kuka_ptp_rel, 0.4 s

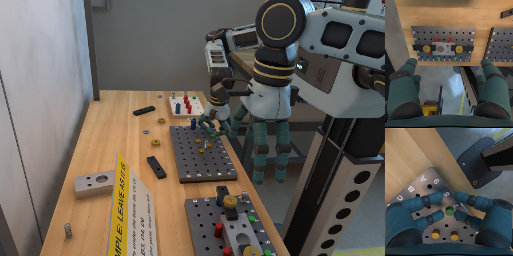R joints 66 41 -91 121 -111 92 117, 332 -123 26, -8 -11 -99, -81 59 0, 15, tips 19 -16 109, 19 15 109, -19 16 109, -19 -16 109. L joints 134 71 -120 118 -73 94 -47, 401 301 251, 0 0 -100, 0 -100 0, 112, tips 19 66 131, 19 -66 131, -19 -66 131, -19 66 131. Torso joints 738. Base. Camera 605 666 516, -20 -84 -50, -98 18 9

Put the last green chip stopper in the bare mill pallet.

R: PTP_REL {A1 0.89, A2 0.46, A3 0.98, A4 1.29, A5 1.39, A6 1.21, A7 0.42}
R: GRIP(19.4)
R: SET_thumb({thumb_x 0.0, thumb_y -2.6, thumb_z 0.1})
R: SET_index({index_x 0.0, index_y 1.7, index_z -0.1})
R: SET_middle({middle_x 0.0, middle_y 1.4, middle_z 0.1})
R: SET_ring({ring_x 0.0, ring_y -1.8, ring_z 0.1})
